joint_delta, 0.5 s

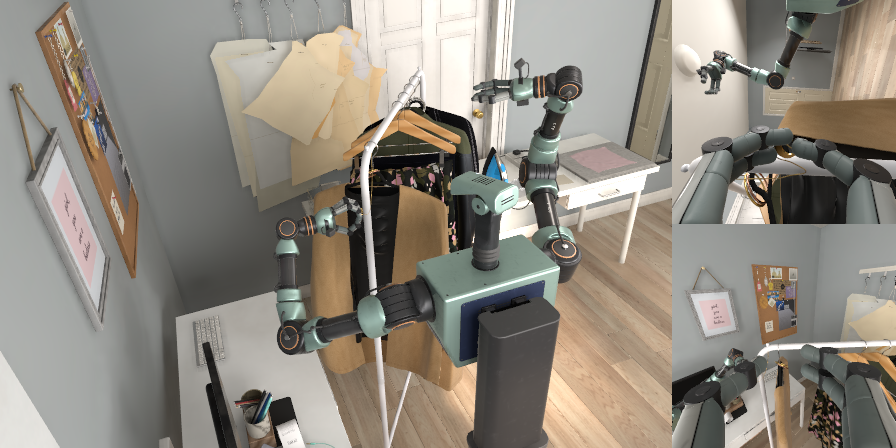R joints 107 20 94 -101 108 -72, 404 -163 1009, 58 80 -15, 81 -58 1, 36, tips 0 -27 145, 12 26 147, -12 26 147. L joints 36 51 107 141 -78 -43, 436 204 693, -3 -100 0, 0 0 -100, 6, tips 0 16 130, 12 0 130, -12 -14 133. Torso joints 835. Camera -905 595 1545, 83 -19 -53, -28 -95 -10

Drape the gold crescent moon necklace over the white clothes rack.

R500500500500500500501t500501499i500501501m500500500 L443494504491499448494t500496498i500500500m500506497
